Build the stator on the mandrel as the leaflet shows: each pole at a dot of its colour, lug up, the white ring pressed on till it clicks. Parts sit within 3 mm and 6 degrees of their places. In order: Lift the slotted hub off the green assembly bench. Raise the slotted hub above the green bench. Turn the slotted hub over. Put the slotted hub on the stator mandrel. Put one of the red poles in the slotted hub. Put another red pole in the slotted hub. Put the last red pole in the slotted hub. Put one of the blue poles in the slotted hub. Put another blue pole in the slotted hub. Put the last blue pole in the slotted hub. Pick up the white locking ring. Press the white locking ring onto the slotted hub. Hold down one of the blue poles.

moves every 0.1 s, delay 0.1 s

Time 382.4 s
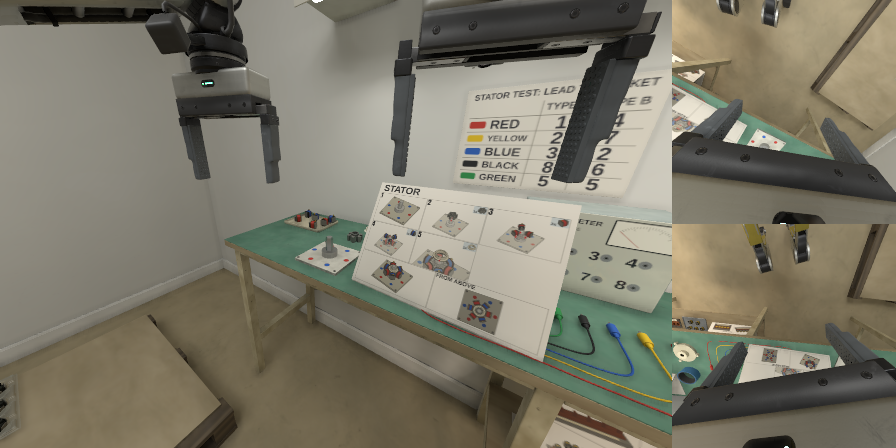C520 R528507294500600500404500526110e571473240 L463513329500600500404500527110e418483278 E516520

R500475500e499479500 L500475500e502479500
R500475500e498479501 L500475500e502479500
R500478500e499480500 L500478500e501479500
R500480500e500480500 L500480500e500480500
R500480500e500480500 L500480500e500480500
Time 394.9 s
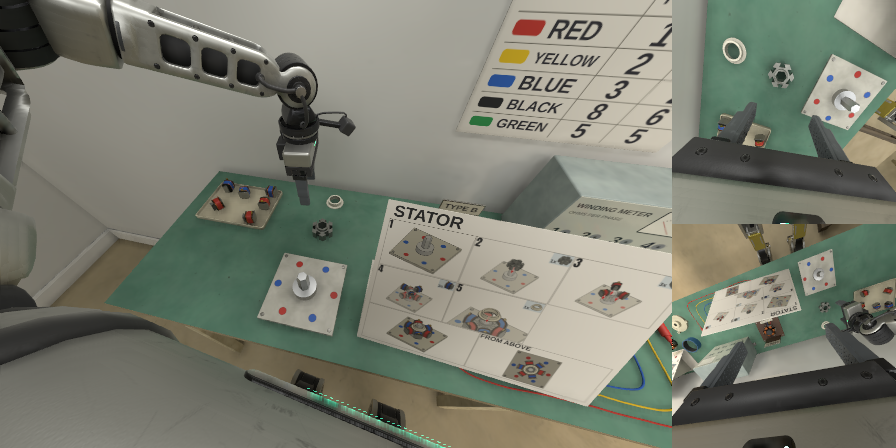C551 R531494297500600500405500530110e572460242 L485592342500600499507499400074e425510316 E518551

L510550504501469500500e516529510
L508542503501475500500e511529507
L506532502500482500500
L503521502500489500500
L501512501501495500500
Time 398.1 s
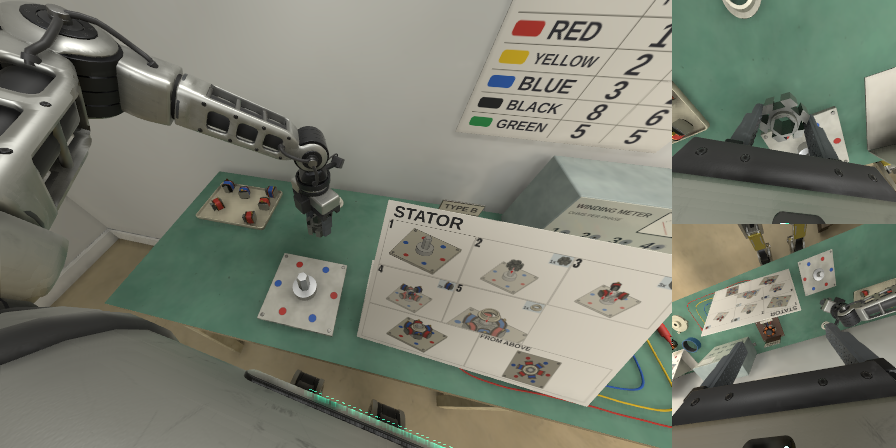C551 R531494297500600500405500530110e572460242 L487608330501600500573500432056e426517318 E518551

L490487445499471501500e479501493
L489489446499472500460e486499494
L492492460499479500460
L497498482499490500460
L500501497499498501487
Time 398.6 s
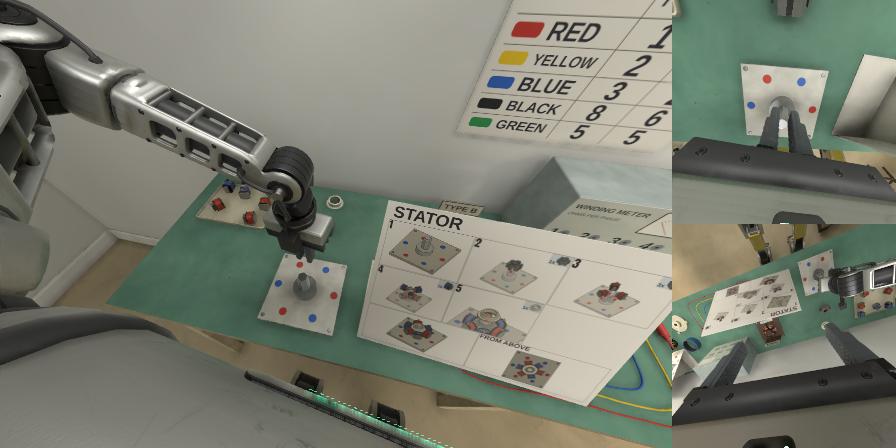C551 R531494297500600500405500530110e572460242 L483603308501600500594500467000e418517315 E518551

L500501500
hold
L500500500500500500540
L501502506500497500540
L503505514500493500540
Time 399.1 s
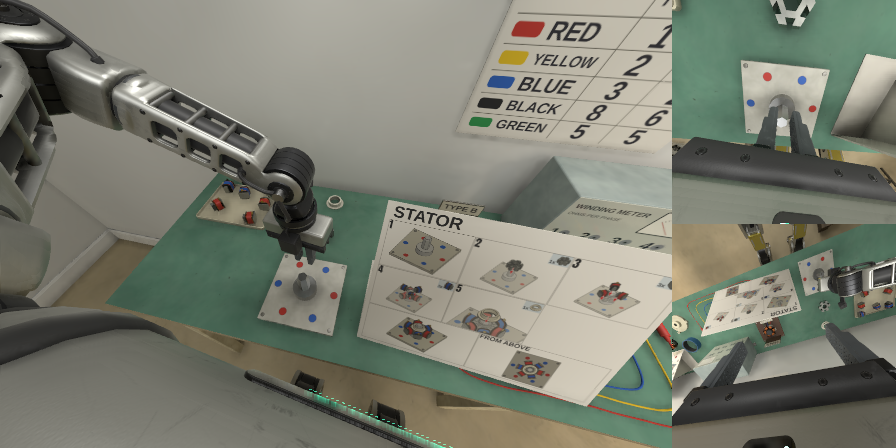C551 R531494297500600500405500530110e572460242 L483604309500600500595500469040e419517315 E518551

L506510527500485500534
L508515540500478500500
L509518548500474500500
L510519550501473500500e518511507
L509516543501476500500
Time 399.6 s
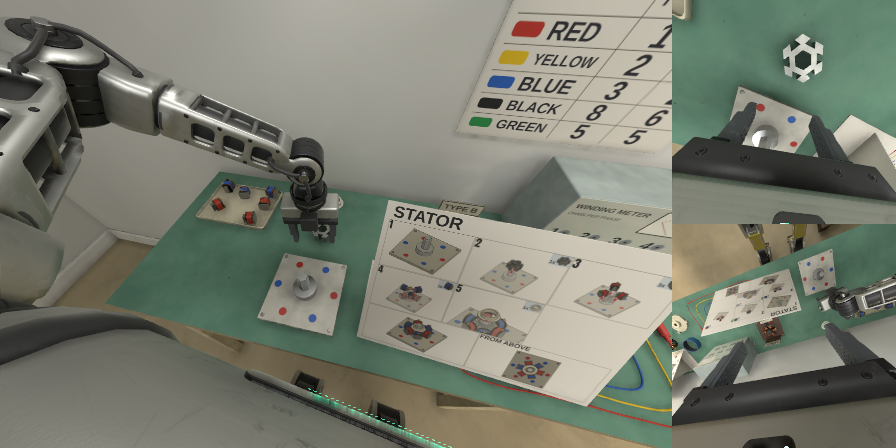C551 R531494297500600500405500530110e572460242 L488612330499600500600501509074e426522318 E518551

L507512533501482499500
L504508522501488499500
L502505513500493500500
L502503508500496500500
L501502505501498500500
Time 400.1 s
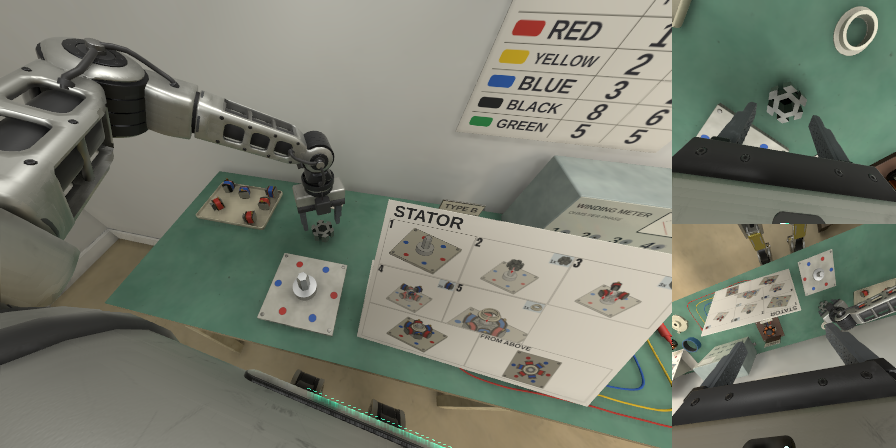C551 R531494297500600500405500530110e572460242 L490616342500600499595500530074e430526320 E518551

L500501502501499500500
L500500500
hold
L500500500500500500500
hold
L500503500
L500508500
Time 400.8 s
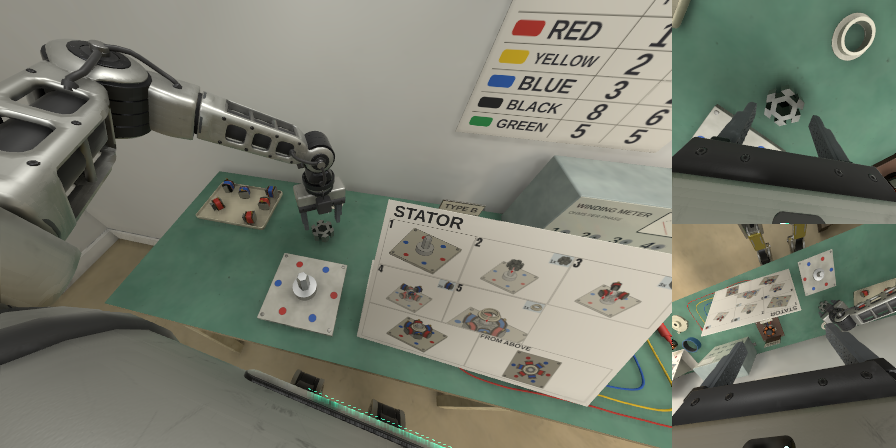C551 R531494297500600500405500530110e572460242 L490616342500600500595500531074e431527320 E518551

L500515500
L500520500
L500518500
L500513500
L501506500
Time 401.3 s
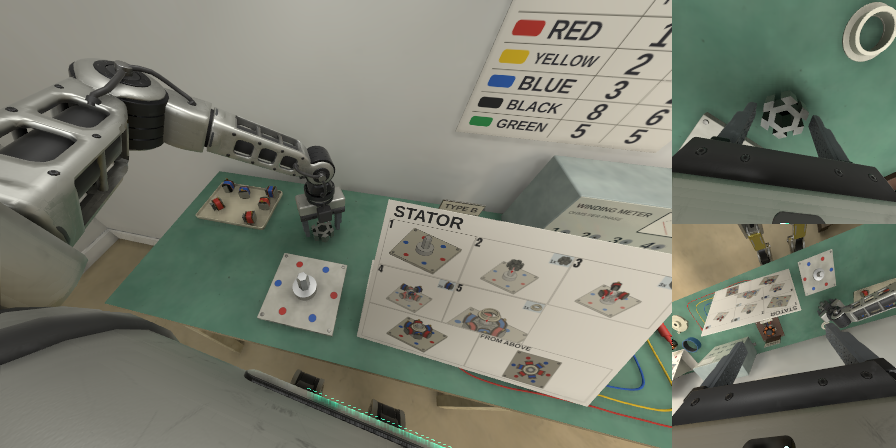C551 R531494297500600500405500530110e572460242 L490625342500600500595500531074e433531320 E518551

L500502499
L500500500
hold
L500500500499500500460
L500500500499500500460
L500500500500500500460
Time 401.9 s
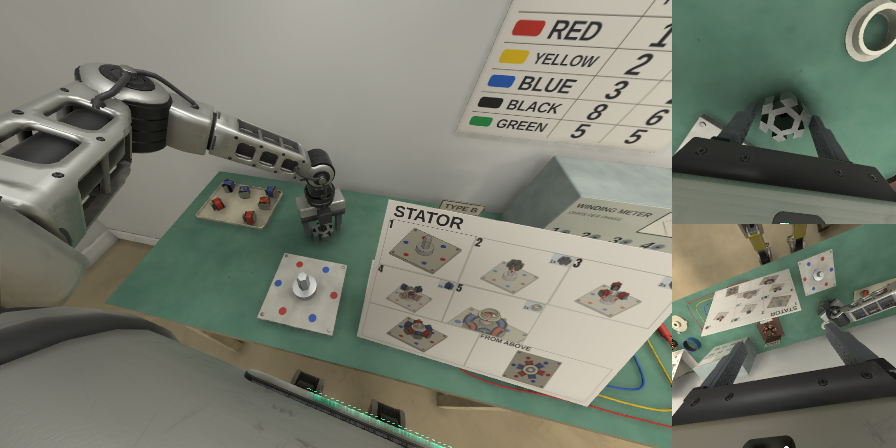C551 R531494297500600500405500530110e572460242 L490625342500600499595500531074e433532320 E518551

hold
hold
L500500500500500500460
R500500500500500500460 L500499500500500500490
R497504501501501503460 L500493500500500500490
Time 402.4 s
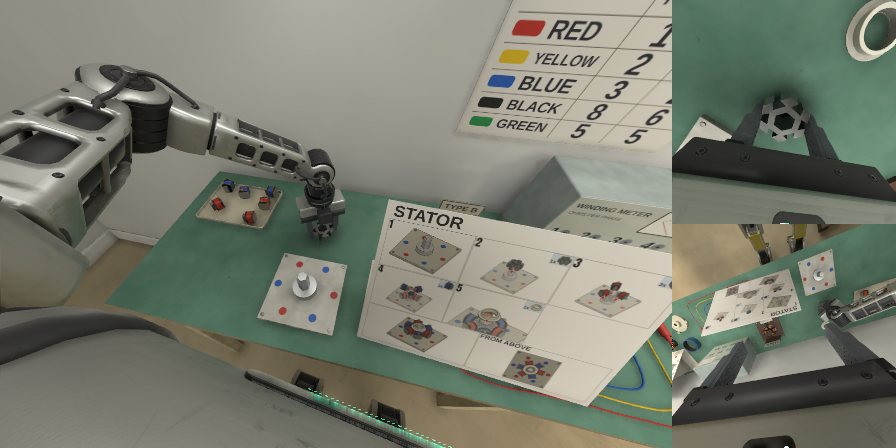C551 R531494297500600500405500530106e572460242 L490626342500600500595500531056e433532320 E518551

R492509503502502507460 L500485500500500500490
R486516506505503513500 L501469501
R480523508507504519500e532510501 L500453500500499500500e489473498
R476527509509505523500e537515501 L496444499500496500500e484468495
R475527511510506525500e535516498 L491443497500493500500e480469492
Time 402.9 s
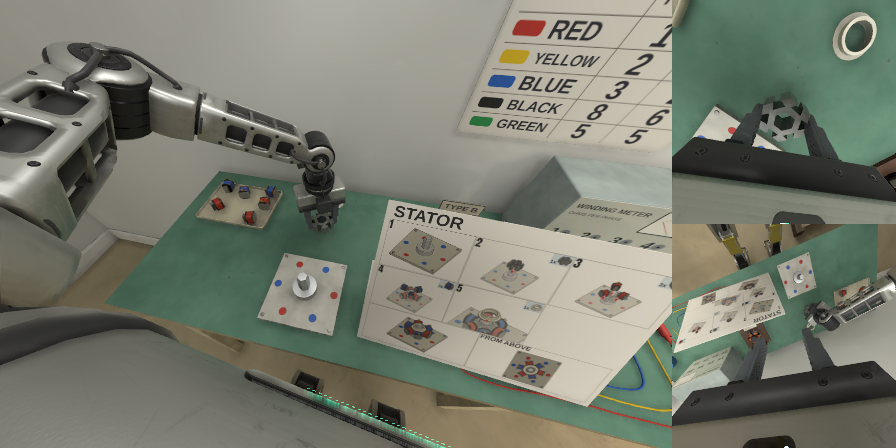C551 R523503300477597508409476534050e584465242 L490610342500600500595500532056e428522319 E518551

R474527511510506525500e531516497 L486443494500489500500e477472489
R475526511511506524500 L482443493500487500500e475473486
R476526511512506523500 L481444493499486500500
R476526511512506523500 L481444493499485500500
R477525511513505524500 L481444493500485500500
